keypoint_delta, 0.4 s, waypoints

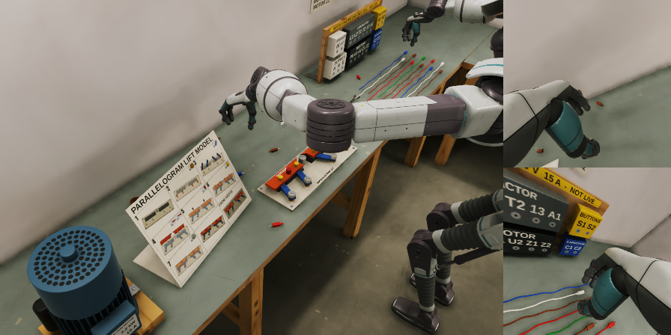R 836 931 2049, 0 100 0, -17 0 99, 38, tips 21 28 154, 34 87 154, 9 87 154. L -44 929 1303, 0 100 0, 89 0 -46, 70, tips 22 -13 153, 33 -103 155, 9 -103 154. Base. Camera 1085, 0 67 74, 100 0 0

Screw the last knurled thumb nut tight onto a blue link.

R501501500t500500500i500500500m500501500 L501501499504501497496501502t500500500i500500500m500500500 B500500500
